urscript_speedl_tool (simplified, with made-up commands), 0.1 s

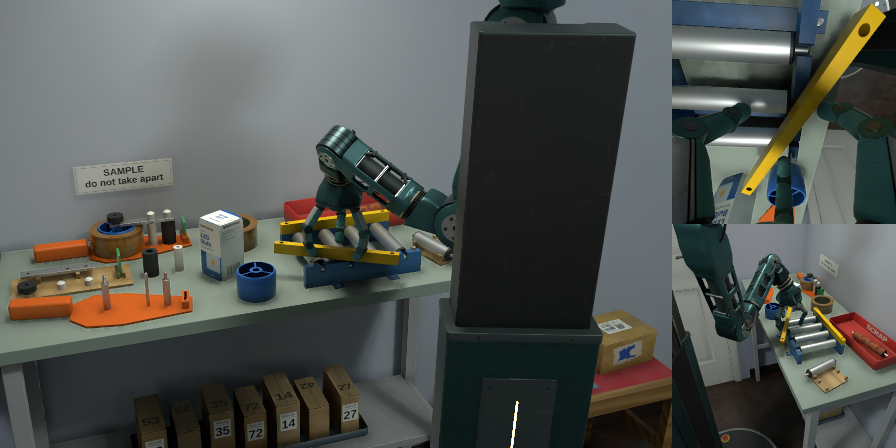R 8 671 1463, -4 100 -1, -13 -2 -99, 84, tips 0 -50 153, 44 25 153, -43 25 152. Base. Camera 743, 0 39 92, 100 -1 0

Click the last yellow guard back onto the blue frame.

speedl(in_tool([0.000, 0.000, 0.000, 0.00, 0.00, 0.00]), a=5)
rq_move(120)
set_thumb([0.000, 0.102, 0.003])
set_index([-0.064, -0.039, 0.000])
set_middle([0.064, -0.039, 0.000])
set_base([0.000, 0.000, 0.00])
